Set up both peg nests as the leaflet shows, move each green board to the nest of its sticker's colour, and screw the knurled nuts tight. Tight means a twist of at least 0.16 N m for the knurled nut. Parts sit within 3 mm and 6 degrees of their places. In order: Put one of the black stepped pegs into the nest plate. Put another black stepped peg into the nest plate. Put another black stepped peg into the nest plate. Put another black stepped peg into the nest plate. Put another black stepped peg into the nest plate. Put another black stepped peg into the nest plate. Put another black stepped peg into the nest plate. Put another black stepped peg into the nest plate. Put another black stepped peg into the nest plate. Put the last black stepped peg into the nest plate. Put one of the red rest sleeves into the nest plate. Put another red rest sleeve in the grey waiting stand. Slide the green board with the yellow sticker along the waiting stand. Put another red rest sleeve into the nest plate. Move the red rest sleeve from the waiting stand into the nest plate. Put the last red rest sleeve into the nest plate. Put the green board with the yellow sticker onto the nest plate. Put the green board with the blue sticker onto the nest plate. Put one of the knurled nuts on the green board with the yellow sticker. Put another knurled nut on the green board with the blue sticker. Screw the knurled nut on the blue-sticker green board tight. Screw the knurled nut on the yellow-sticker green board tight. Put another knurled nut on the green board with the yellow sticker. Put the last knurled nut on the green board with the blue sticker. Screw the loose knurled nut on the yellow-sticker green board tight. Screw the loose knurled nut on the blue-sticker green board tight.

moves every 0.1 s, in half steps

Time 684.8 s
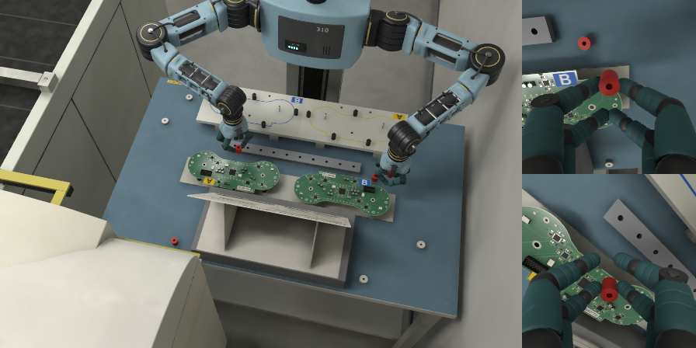C559 R471854491498600501589501546011t518485629i519512628m481516631r481485630e411787538 L586854457500600499593499464014t519515631i519485630m481494628r481506628e645781503

R644500539501534497500t500520490i500473484m500467480r500532480 L455498565501566502500t500492497i501514494m500505498r500495498
R629500535501530497500i500476486r500532481 L457498561501560502500t500493498i501512496m500503499r500497499
R605500530501524497500t500508496i500487492m500472484r500528484 L464498554501552502500t500494498i501510496m500501499r500499499
R571500522501516497500t501502500i500496498m500480491r500520491 L476498539500536500500t500496498i501507497m500499500r500501500
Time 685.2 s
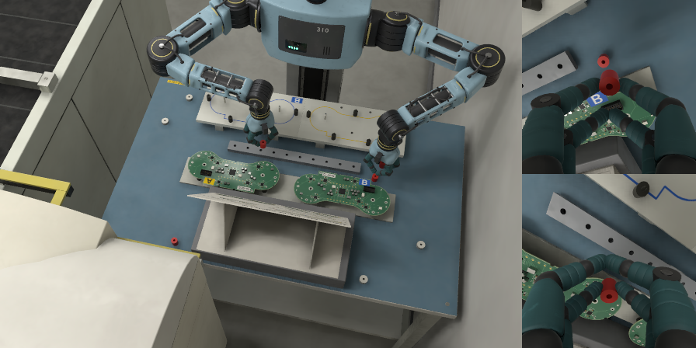C559 R490854495499600501595501532000t518492626i519503624m481514630r481486630e420789525 L580854466500600500577500436014t519516631i519485631m481493628r481507628e645782503

Rt500495502i500505502m500489496r500511496 Li501507497m500499500r500501500
Rt500490504i500514506m500499500r500501500 Lt500495499i502508497
R505500504i500513505m500498499 Lt500494498i502510496m500502499r500498499
Rt500503499i500497499m500485494r500515494 Lt500492498i502512496m500504499r500496499
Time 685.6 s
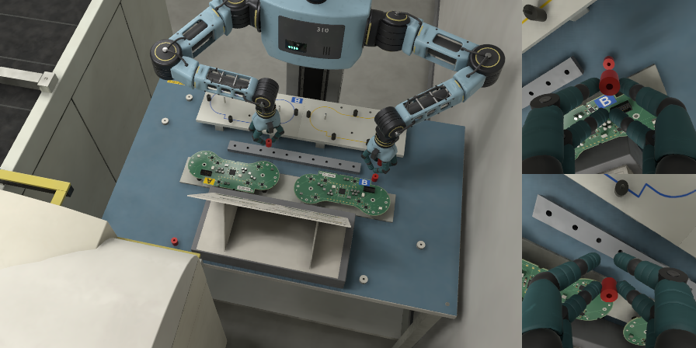C559 R493854496500600502596500529014t518483630i519514629m481516631r481484631e422790522 L579854468500600500573500432015t519516631i519485630m481493628r481507628e644782503

Rt500515492i500479488m500472485r500528485 Lt500493498i502512496
Rt500519490i500472483m500468480r500533480 Li502511496m500503499r500497499
Rt500513494i500481488m500468481r500532481 Lt500494498i502510496m500502499r500498499
Rt500504499i500492496m500477488r500523488 Li502509497m500500499r500500499
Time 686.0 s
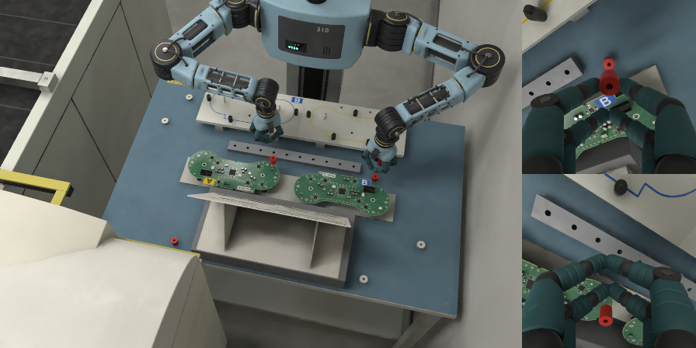C559 R493854496500600502596500529000t518492626i519503624m481505626r481495626e422790522 L579854468500600500573500432015t519516631i519485631m481493628r481507628e644782503

Rt500500501i500499501m500494498r500506498 Lt500495499i502508497m500499500 B495500500
Rt500489505i500515507m500510505r500490505 Li502508497r500501500 B483499500
Rt500490504i500512506m500508504r500493504 L499498506500500500500t500495498i502508497m500501500r500499500 B467499500
Rm500508503r500492503 Li502508497m500501500 B454499500
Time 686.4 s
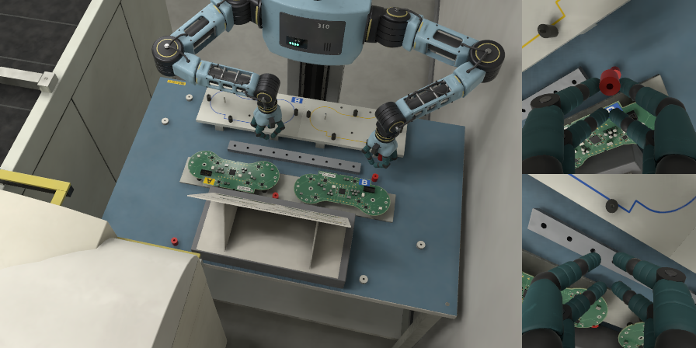C559 R495854504500600502596499529014t518483630i519513630m481512630r481489630e424790529 L580854476500600501573500432015t519516631i519485631m481493628r481508628e646782510

Rt500502499i500498499m500497498r500503498 Li502508497r500499500 B445498500
Rt500512495i500484492m500483492r500516492 Li502508497 B440498500
Rt500519491i500473484m500472484r500528484 Li502509497 B441498499
Rt500517491i500474484m500475484r500526484 Lt500494498i502509496 B448498499
